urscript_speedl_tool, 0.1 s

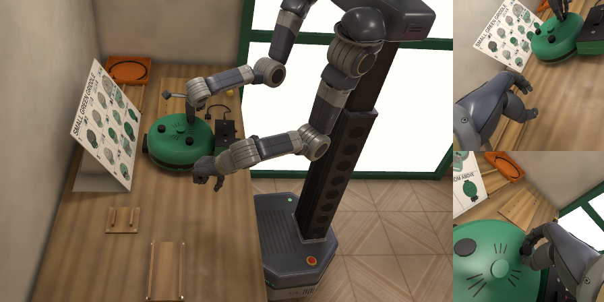R -56 971 1180, 0 100 0, -10 0 100, 21, tips 15 28 125, 25 64 125, 6 65 125, -10 43 56, -22 42 50. L 19 929 822, 0 100 0, 82 0 -57, 41, tips 15 -19 125, 24 -74 125, 6 -75 125, -10 -40 66, -21 -39 59. Base. Camera 1092, 5 69 72, 100 -8 0

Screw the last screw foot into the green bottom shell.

speedl(in_tool([-0.002, 0.003, -0.006, 0.02, 0.00, -0.67]), a=5) # right
rq_move(189) # right
set_thumb([-0.004, -0.015, 0.001]) # right
set_index([0.003, 0.022, 0.003]) # right
set_middle([0.000, 0.023, 0.003]) # right
set_ring([0.000, 0.000, 0.000]) # right
set_little([0.000, 0.000, 0.000]) # right
speedl(in_tool([0.000, 0.000, 0.000, 0.00, 0.00, 0.00]), a=5) # left
rq_move(146) # left
set_thumb([0.000, 0.000, 0.000]) # left
set_index([0.000, 0.000, 0.000]) # left
set_middle([0.000, 0.000, 0.000]) # left
set_ring([0.000, 0.000, 0.000]) # left
set_little([0.000, 0.000, 0.000]) # left
set_base([0.000, 0.000, 0.00])
